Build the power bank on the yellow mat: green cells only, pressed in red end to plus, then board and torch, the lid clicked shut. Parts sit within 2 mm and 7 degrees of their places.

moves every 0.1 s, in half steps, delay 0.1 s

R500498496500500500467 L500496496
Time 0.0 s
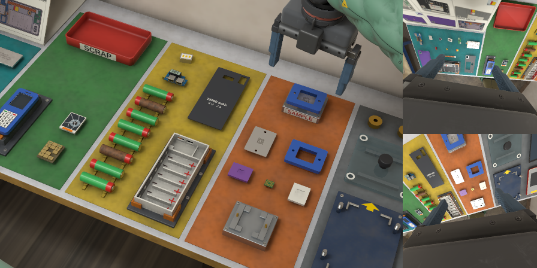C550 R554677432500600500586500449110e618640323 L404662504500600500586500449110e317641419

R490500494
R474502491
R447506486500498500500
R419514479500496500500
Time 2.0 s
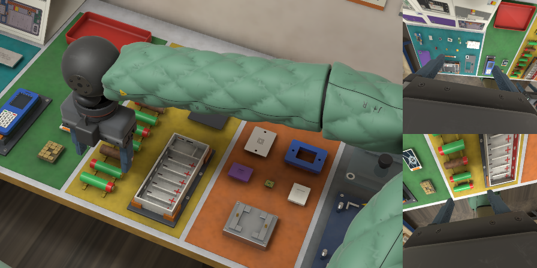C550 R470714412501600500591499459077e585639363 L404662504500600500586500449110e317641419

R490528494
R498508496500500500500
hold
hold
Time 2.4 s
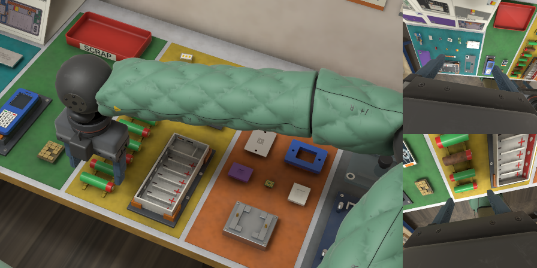C550 R468720411500600500591500460077e583642366 L404662504500600500586500449110e317641419

hold
R502498498
hold
R502496496
hold
R502496496
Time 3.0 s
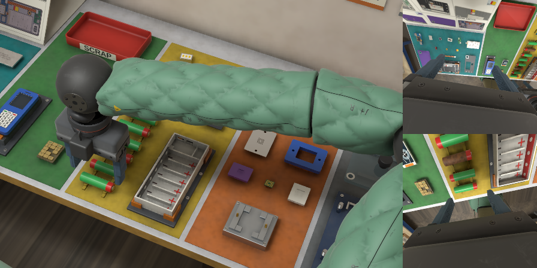C550 R468720411500600500591500460077e583642366 L404662504500600500586500449110e317641419

hold
hold
R496504510
R489512520
R491532514
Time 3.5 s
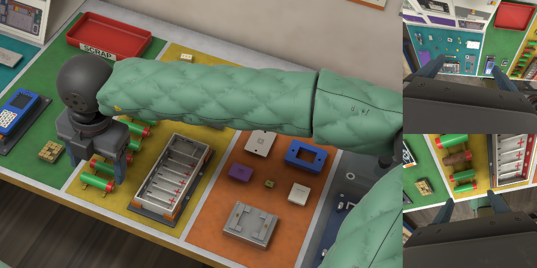C550 R468720412500600500591500460077e583642366 L404662504500600500586500449110e317641419

R496546504
R500540498
R500526496
R502512496
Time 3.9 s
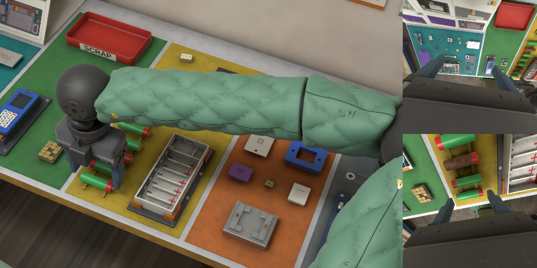C550 R466728414500600500592500460077e582647370 L404662505500600500586500449110e317641419

hold
hold
R500496498500500500477
hold
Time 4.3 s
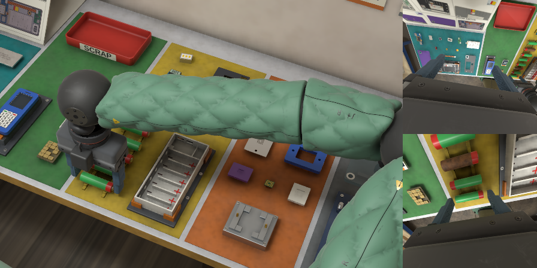C550 R466730414500600500591500460077e582648370 L404662504500600500586500449110e317641419

hold
hold
R500494498
R500482498e496496502
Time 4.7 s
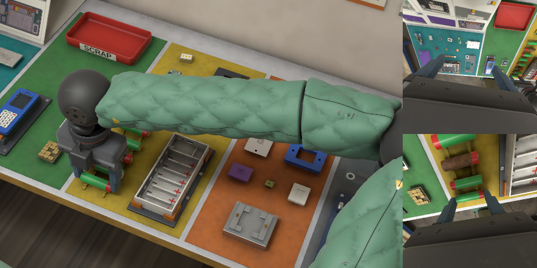C550 R466730414500600500592500460064e582648370 L404662504500600500586500449110e317641419

R504468496e500488496
R520452489e515484483
R541446480e533484467
R565462471e554494454
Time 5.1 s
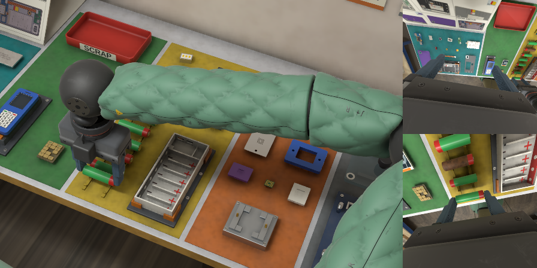C550 R469723413500600500591500460064e583645367 L404662504500600500586500449110e317641419

R584482463e568506445
R590498460e573516441
R584502461e566516443
R563504471e548516458
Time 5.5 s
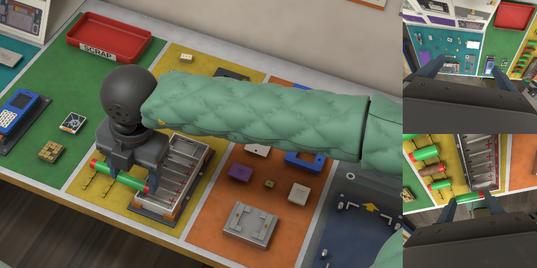C550 R487720405500600500591500460064e597644355 L404662504500600500586500449110e317641419

R537506482e525514479
R516506493
hold
hold
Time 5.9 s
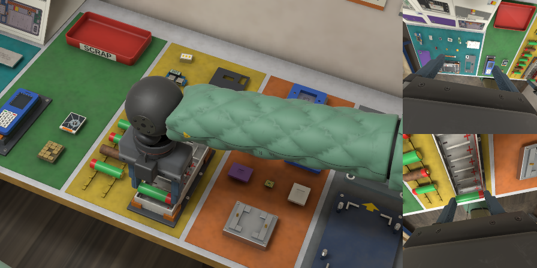C550 R494722403500600500592500460064e605645347 L403662504500600500586500449110e317641419

R500496496
hold
hold
hold
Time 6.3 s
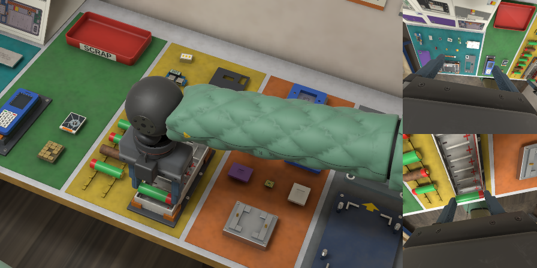C550 R494721402500600500591500460064e605645347 L404662504500600500586500449110e317641419

R498496496
hold
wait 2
R500506498
R500516500
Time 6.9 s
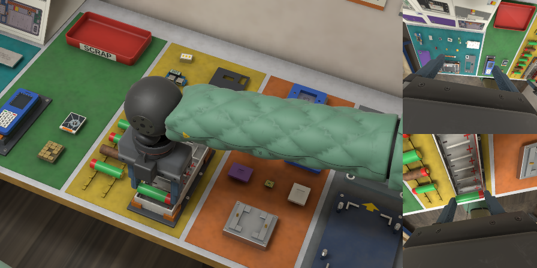C550 R493721402500600500592500460064e605645347 L404662504500600500586500449110e317641419

R500518498
R502514498
R502512498
R500510498500500500510
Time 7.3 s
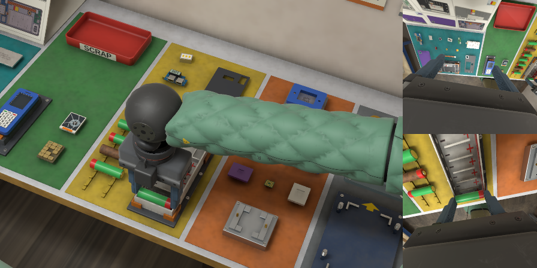C550 R493726403500600500591500460064e605647348 L404662504500600500586500449110e317641419

R500506496500500500507
hold
hold
R500496498
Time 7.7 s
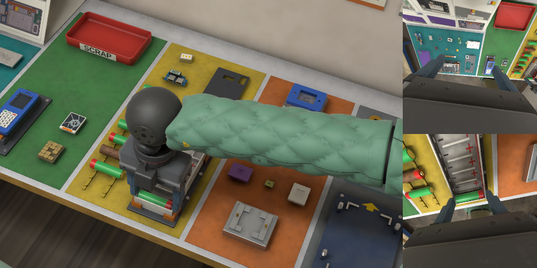C550 R493727402500600500591500460071e605649349 L404662504500600500586500449110e317641419

R500488500
R502480502500500500468
R502484500
hold
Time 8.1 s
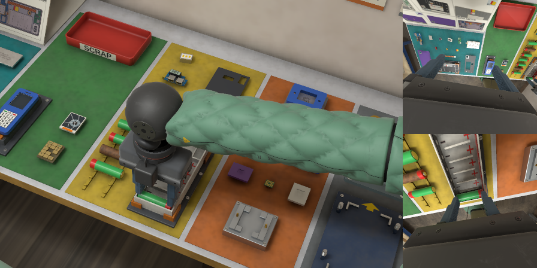C550 R494725403500600500591500460041e605648348 L404662504500600500586500449110e317641419

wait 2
R500502498
R500508498
R500512498e500510508
R500512496e498508508
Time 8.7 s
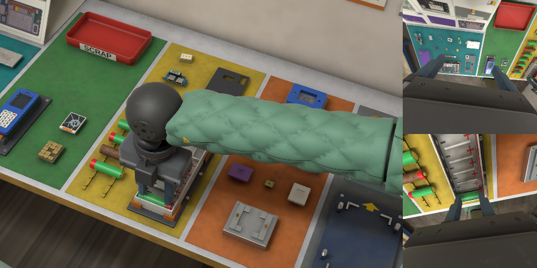C550 R494726403500600500591500460039e605648349 L404662504500600500586500449110e317641419

R500510496
R500514496
R502516496
R502516496
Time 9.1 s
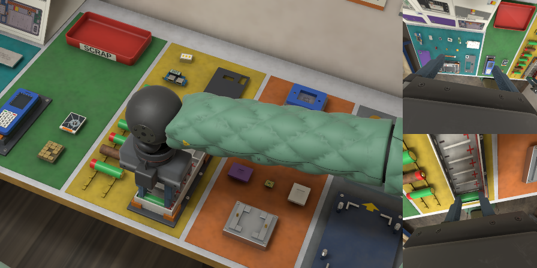C550 R494727403500600500591500460039e605648349 L404662504500600500586500449110e317641419

hold
R500510496
hold
hold
R500490496
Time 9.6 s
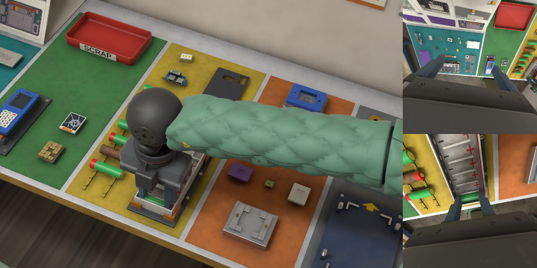C550 R494728403500600500591500460039e605649349 L404662504500600500586500449110e317641419

R498472498
R479462513
R459464528502500500538e458484538
R438478545e442490558
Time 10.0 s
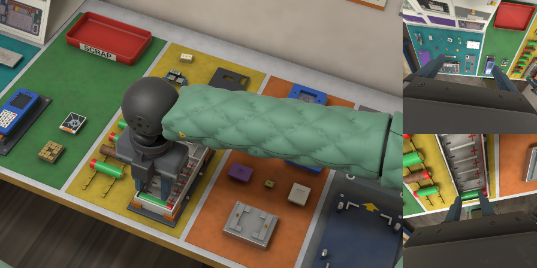C550 R491723405500600500592500460039e603647350 L404662504500600500586500449110e317641419

R428492553e431502569
R424500557e425512573
R434502551e431510561
R452506536e448512546
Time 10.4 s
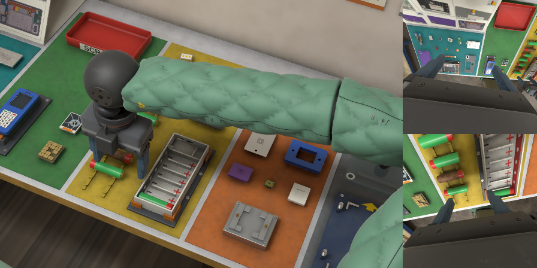C550 R475722417500600500591500460077e590645363 L404662505500600500586500449110e317641419

R469508521e467516533
R488506507e483514519
hold
hold
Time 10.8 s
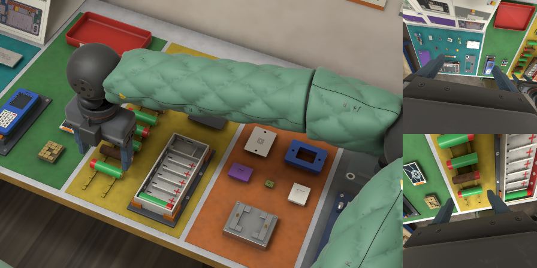C550 R470724422500600500591500460077e582646369 L404662504500600500586500449110e317640419

hold
R500506496
R500514496
R500520496
R500522498500498500500
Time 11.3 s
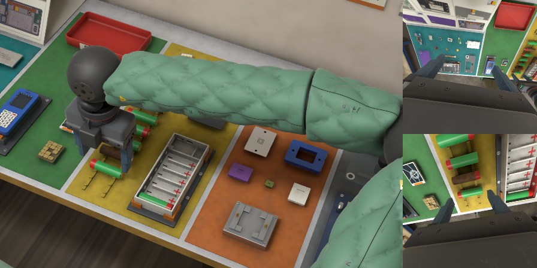C550 R470725422500600500592500460077e582647369 L404662504500600500586500449110e317640419

R500520498
R502514498500500500477
R502506496
hold
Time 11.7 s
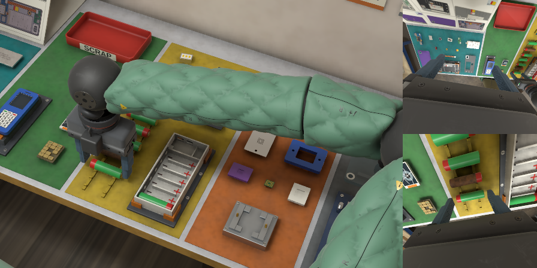C550 R470730422500600500592500460077e582650370 L404662504500600500586500449110e317640419

hold
R500494498
R500480498
R500464496500504502500
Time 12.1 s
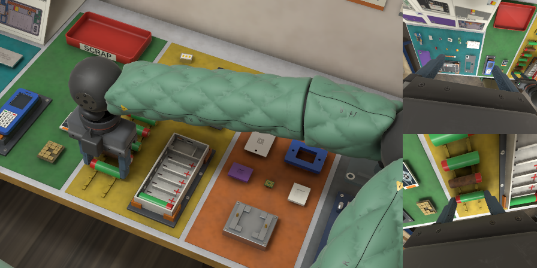C550 R470730422500600500592500460064e582650370 L404662504500600500586500449110e317640419

R506452494500524502500e498476490
R514446491500550500500e499460482
R519462487500574500500e499458480
R523484485500590500500e503464480
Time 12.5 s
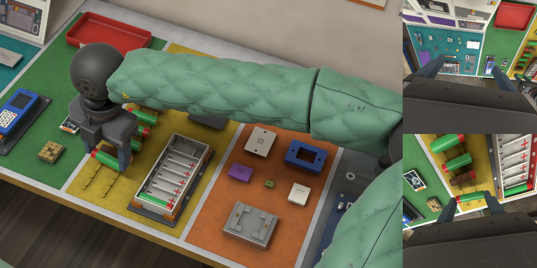C550 R471722421500600500583500444064e583643367 L404662504500600500586500449110e317641419

R527496485500596500500e503468480
R525498485500596500500e501468480
R525498485500598500500e499464480
R525496485500596500500e497462480
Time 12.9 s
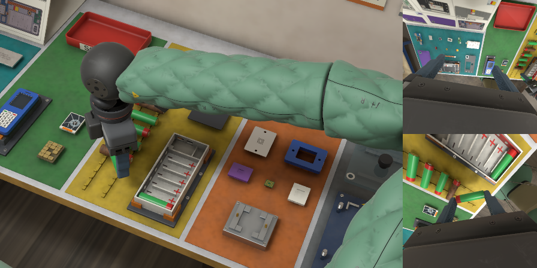C550 R476720418500600500528500404064e585634361 L404662504500600500586500449110e317641419

R525496483500598500500e495462478
R525498483500598500500e493462478
R525496483500598500500e491460478
R525496485500596500500e487458477
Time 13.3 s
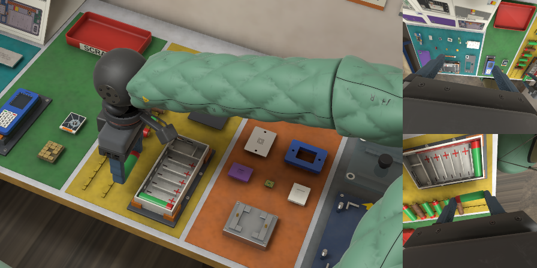C550 R481720415500600500457500410064e584624354 L404662504500600500586500449110e317641419

R525498483500598500500
R525496485500598498500
R527496485500598498500e477454477
R527496485500598500500e473452477
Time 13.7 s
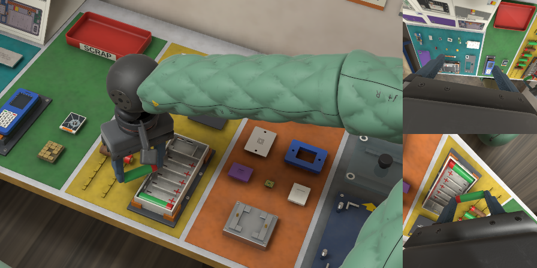C550 R486720413500600500408500460064e582613347 L404662504500600500586500449110e317641419

R525498483500594500500
R527500483500586500500
R529504483500558500500
R527506483500526500500
